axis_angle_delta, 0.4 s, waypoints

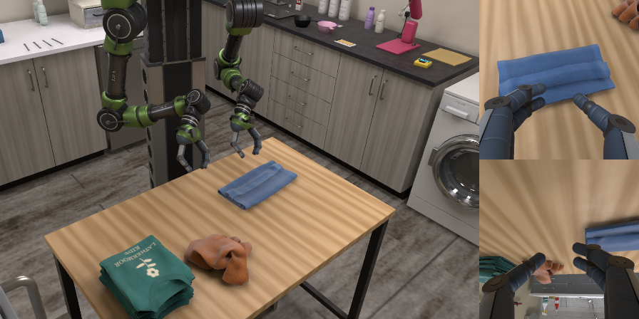R 359 -74 933, 57 4 -82, -19 98 -8, 39, tips 0 -29 145, 12 27 146, -12 27 146. L 340 143 932, 57 4 -82, 7 -100 0, 39, tips 0 29 146, 12 -27 146, -12 -27 147. Base. Camera 1599 -527 1851, -74 37 -56, 42 91 5

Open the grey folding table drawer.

right position: 0.0 0.0 0.0; gripper: 3.9; thumb: 0.0 0.0 0.0; index: 0.0 0.0 0.0; middle: 0.0 0.0 0.0
left position: 0.0 0.0 0.0; gripper: 3.9; thumb: 0.0 0.0 0.0; index: 0.0 0.0 0.0; middle: 0.0 0.0 0.0
base: 0.4 0.3 -12.9
